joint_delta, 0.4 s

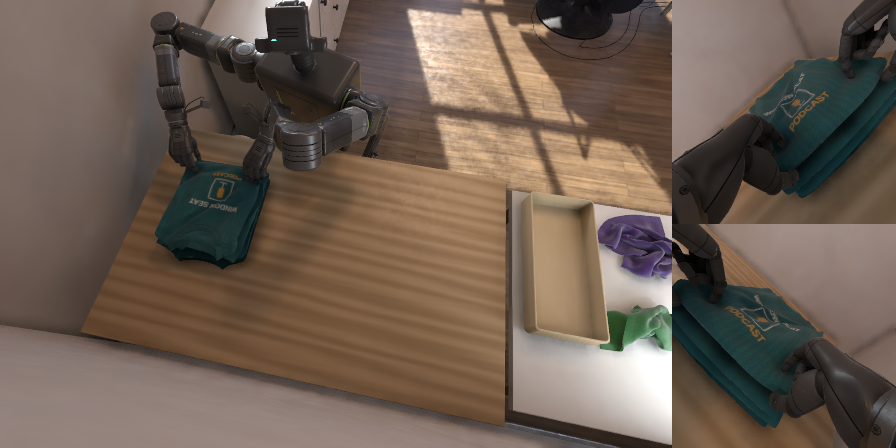R joints 99 92 -90 137 82 -41 15, 397 -248 79, 13 18 -98, 81 56 21, 23, tips 15 21 125, 15 73 126, 6 44 74, -10 41 66, -21 39 59. L joints 129 -4 -105 135 64 -92 143, 332 -55 79, 20 -7 -98, -98 -1 -20, 23, tips 15 -20 124, 15 -73 126, 7 -43 74, -10 -40 66, -22 -39 60. Torso joints 180. Base. Camera 730 499 1070, -34 -21 -92, -49 87 -1

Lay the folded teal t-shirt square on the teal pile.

R500500500500500500500485t500509500i501488499m500500500r500499500l501500500 L500500500500500500500489t500492500i500508500m500500500r500499499l500500500 B500500500
